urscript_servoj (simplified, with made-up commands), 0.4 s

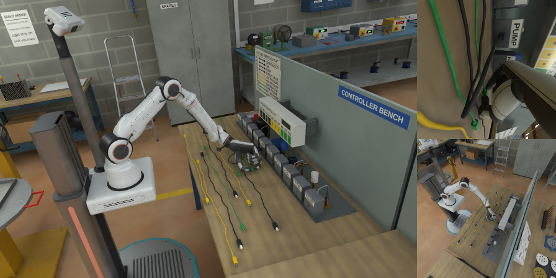R joints -24 53 97 103 -62 -83, 707 46 7, 6 -79 -61, 100 7 0, 8, tips 25 45 155, 25 88 157, 9 61 105, -14 57 94, -30 56 84. Torso joints 546. Base. Camera 278 -1170 912, 15 87 -47, 97 -22 -11
servoj([-0.4225, 0.9173, 1.6920, 1.7956, -1.0847, -1.4560])
rq_move(240)
set_thumb([0.025, 0.045, 0.155])
set_index([0.025, 0.088, 0.157])
set_middle([0.009, 0.061, 0.105])
set_ring([-0.014, 0.057, 0.094])
set_little([-0.030, 0.056, 0.084])
set_torso([0.546])
set_base([0.000, 0.000, 0.0000])

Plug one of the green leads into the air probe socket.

servoj([-0.4223, 0.9246, 1.6894, 1.7901, -1.0821, -1.4486])
set_thumb([0.025, 0.046, 0.154])
set_middle([0.009, 0.062, 0.105])
set_ring([-0.014, 0.057, 0.095])
